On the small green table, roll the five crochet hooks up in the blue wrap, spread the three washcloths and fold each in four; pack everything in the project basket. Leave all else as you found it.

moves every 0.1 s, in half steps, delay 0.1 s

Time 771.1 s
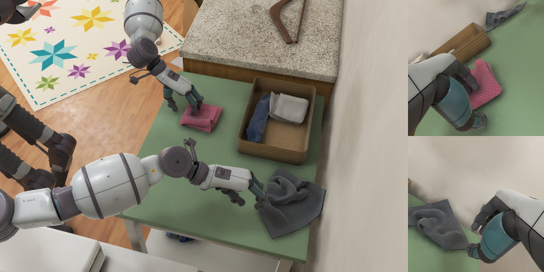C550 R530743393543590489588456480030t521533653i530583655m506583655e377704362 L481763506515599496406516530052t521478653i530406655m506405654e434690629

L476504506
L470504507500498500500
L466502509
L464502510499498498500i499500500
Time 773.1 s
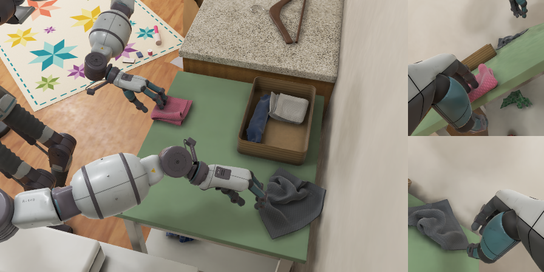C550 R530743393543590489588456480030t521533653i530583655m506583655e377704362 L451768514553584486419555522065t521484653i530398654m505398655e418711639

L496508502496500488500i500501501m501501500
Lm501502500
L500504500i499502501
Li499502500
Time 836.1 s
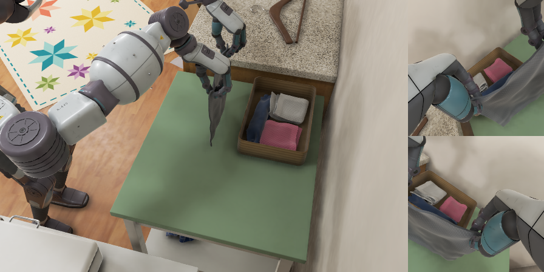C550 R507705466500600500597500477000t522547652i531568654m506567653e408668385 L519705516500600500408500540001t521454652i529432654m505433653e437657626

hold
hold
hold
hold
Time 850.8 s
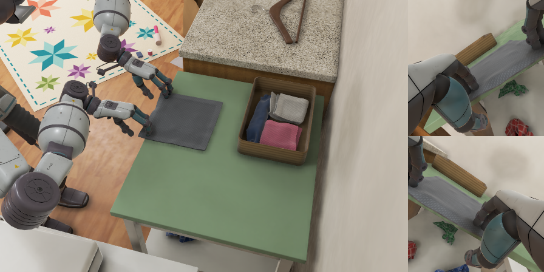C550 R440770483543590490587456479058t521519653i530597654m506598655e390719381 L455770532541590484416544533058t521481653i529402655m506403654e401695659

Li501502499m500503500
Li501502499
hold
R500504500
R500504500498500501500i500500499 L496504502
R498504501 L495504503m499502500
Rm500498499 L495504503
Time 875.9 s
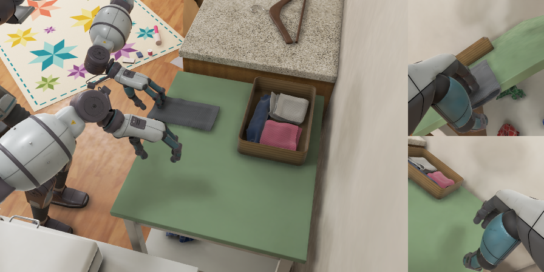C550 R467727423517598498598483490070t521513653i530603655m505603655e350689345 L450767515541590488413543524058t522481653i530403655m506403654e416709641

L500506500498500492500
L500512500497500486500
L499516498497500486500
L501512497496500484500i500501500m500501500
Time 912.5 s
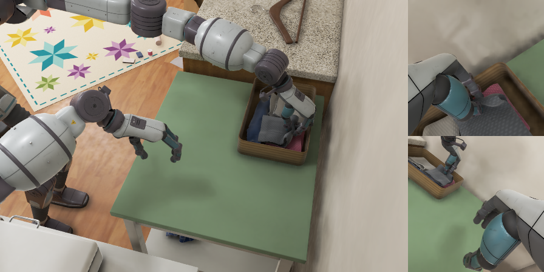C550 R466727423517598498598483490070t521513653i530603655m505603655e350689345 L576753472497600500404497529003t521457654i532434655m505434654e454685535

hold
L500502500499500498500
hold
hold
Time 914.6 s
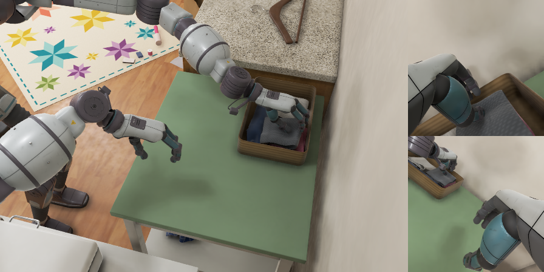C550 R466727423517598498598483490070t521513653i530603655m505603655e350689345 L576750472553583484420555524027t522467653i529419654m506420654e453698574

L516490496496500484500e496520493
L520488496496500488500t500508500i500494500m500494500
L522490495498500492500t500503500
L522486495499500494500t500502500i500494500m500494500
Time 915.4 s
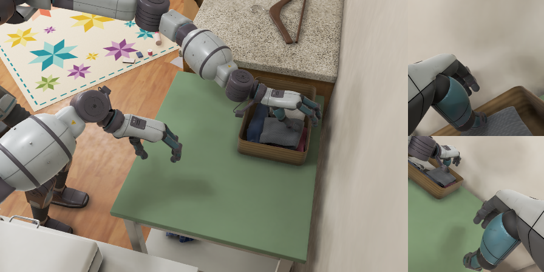C550 R467727423517598498598483490070t521513653i530603655m505603655e350689345 L583744470563575481428566522049t521477653i529407654m506407654e452702570

L495468503499500503500t500501500i500499500m500499500
L489466506501500506500t500504500i500496500m500496500e508464519
L485462510502500508500t500501500i500499500m500499500e507456526
L477456517502502508500t500503500i500497500m500498500e505454538
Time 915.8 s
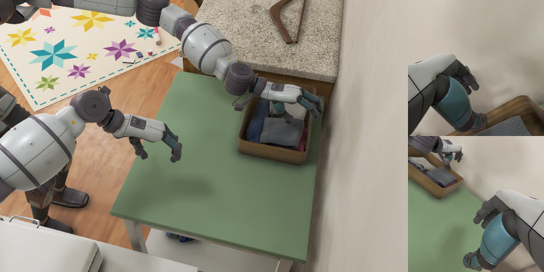C550 R467727423517598498598483490070t521513653i530603655m505603655e350689345 L581738471562576481427565522056t521480653i530404655m506404654e453698573

L468458521503502510500t500501500i500499500
L464458526504502512500t500502500i500498500m500498500
L460462528504504512500
L459466529504504512500t500502500i500498500m500498500
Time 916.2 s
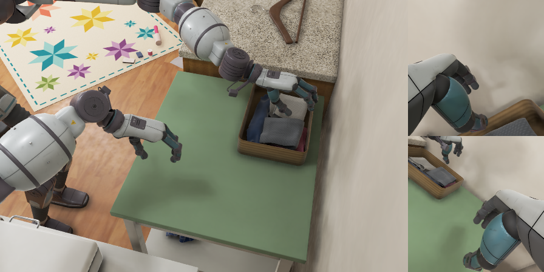C550 R466727423517598498598483490070t521513653i530603655m505603655e350689345 L575729475557580482424560524060t521482653i530402655m506402654e454689582

L460470531504504512500e493454551
L457474534504504512500e491454552
L453474539504504512500t500501500i500499500m500499500
L449478541505504513500t500502500i500499500
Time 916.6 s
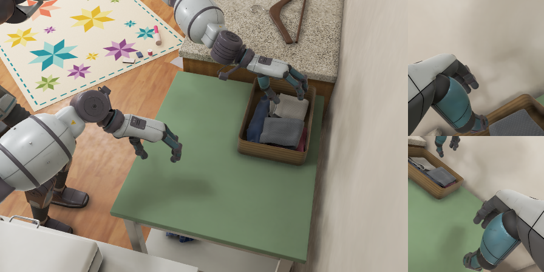C550 R467727423517598498598483490070t521513653i530603655m505603655e350689345 L566723481551584482420554528063t521484653i530400655m506400654e452680593

L451482540505504513500
L468490526t500501500
hold
L499502498
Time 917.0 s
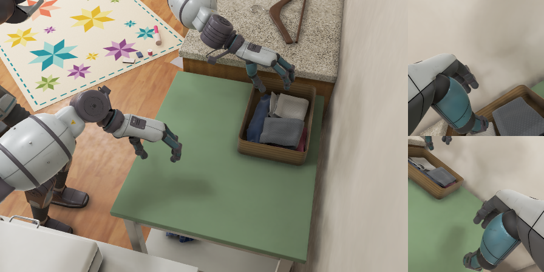C550 R466727423517598498598482490070t521513653i530603655m505603655e350689345 L556719489545588483418548531066t521485653i530399655m506399654e449675604

hold
hold
hold
L499498503
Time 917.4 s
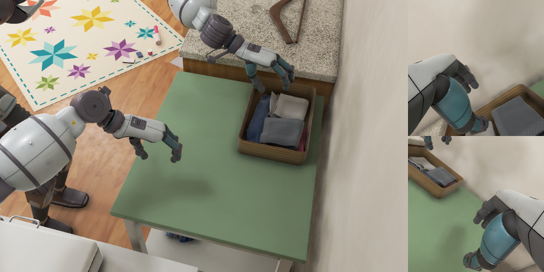C550 R467727423517598498598483490070t521513653i530603655m505603655e350689345 L556719488544588484417547531066t521485653i530399655m506399654e449675604

hold
hold
hold
L494500506
L486500512501500502500m500499500e493490517
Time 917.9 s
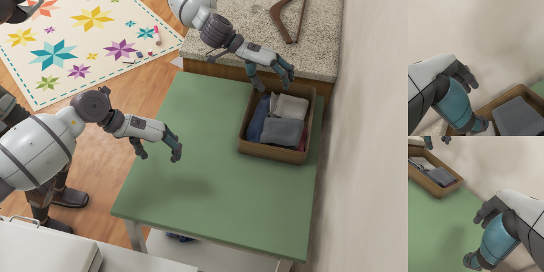C550 R467727423517598498598483490070t521513653i530603655m505603655e350689345 L556719489544588484417547531066t521485653i530399655m506399654e449675604

L473500521e491488525
L460496528500500504500i500499500
L448498534501500506500
L442500540503502505500t500501500i500499500m500499500
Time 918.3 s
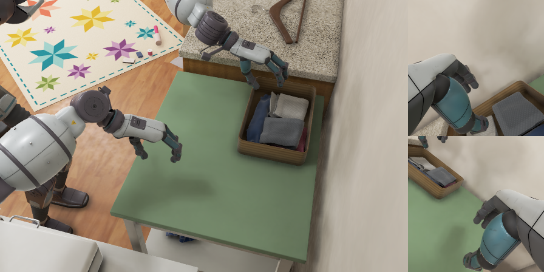C550 R467727423517598498598483490070t521513653i530603655m505603655e350689345 L550719493543589484417546531066t521485653i530399655m505399654e447673610

L438502542504502507500i500499500e471488556
L438500542502502508500i500499500m500499500e470484554
L437498540502500508500t500501500i500499500e469486553
L436502541502500508500e468490551
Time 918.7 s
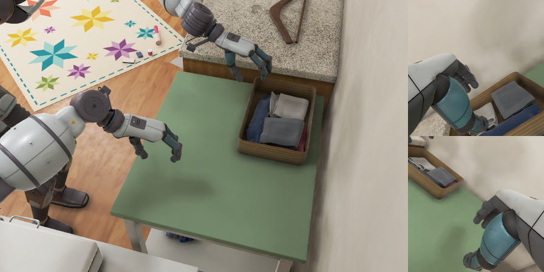C550 R467727423517598498598483490070t521513653i530603655m505603655e350689345 L537718501539591485415542532068t521486653i530398655m505398654e441672621

L437500538504502507500
L437500538505502509500
L437502538503500510500
L435504539503500510500e466490543
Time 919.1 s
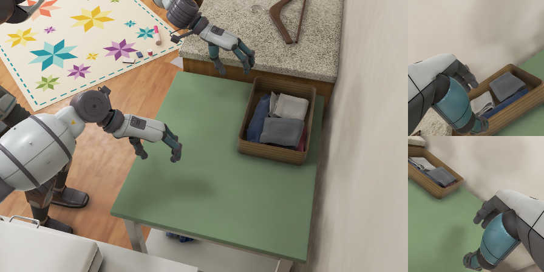C550 R466727423517598498598483490070t521513653i530603655m505603655e350689345 L524719510535593487414537534069t521487653i530397654m505398654e434670632

L435508539503500510500e464488544
L436510537503500510500e465492541
L436512537506500511500e466496538
L436512537506500511500e468496533
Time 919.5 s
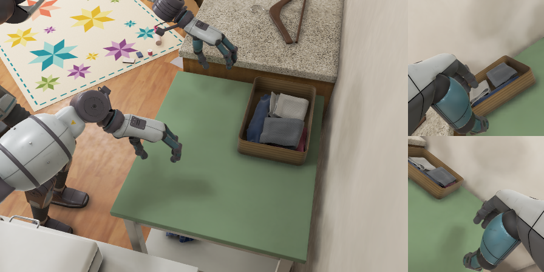C550 R466727423517598498598483490070t521513653i530603655m505603655e350689345 L509720518530595488412532534069t521487653i530397654m505397654e426669641

L442512531503500510500e468496533
L452512525502500508500
L468506517
L481508510502500504500
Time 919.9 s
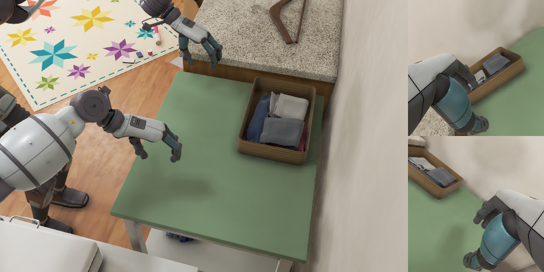C550 R466727423517598498598483490070t521513653i530603655m505603655e350689345 L498723524524596490410526535069t521487653i530397654m505397654e419669648

L490504503
hold
hold
hold
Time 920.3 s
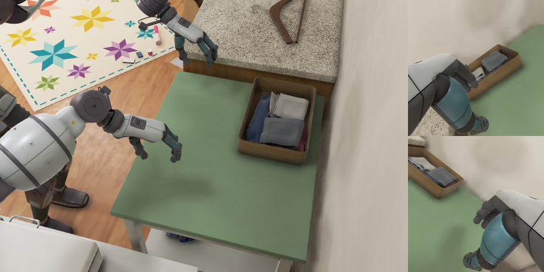C550 R467727423517598498598483490070t521513653i530603655m505603655e350689345 L494724526523597491410525535069t521487653i530397654m505397654e418669649

hold
hold
hold
hold
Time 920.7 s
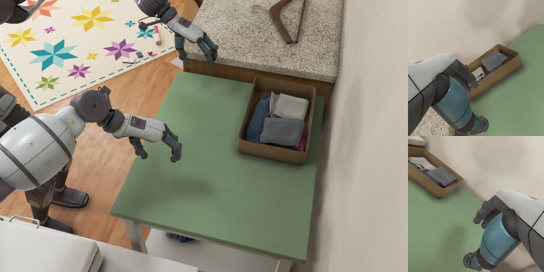C550 R466727423517598498598483490070t521513653i530603655m505603655e350689345 L494724526523597491409524535069t521487653i530397654m505397654e418669649

hold
hold
hold
hold
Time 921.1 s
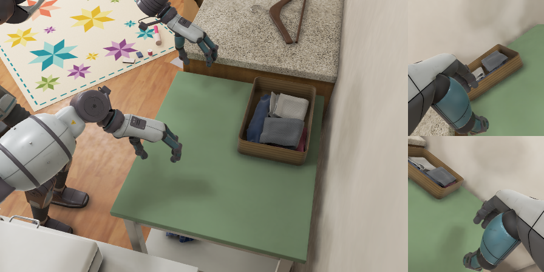C550 R467727423517598498598483490070t521513653i530603655m505603655e350689345 L494724526523597491409524535069t521487653i530397654m505397654e418669649

done
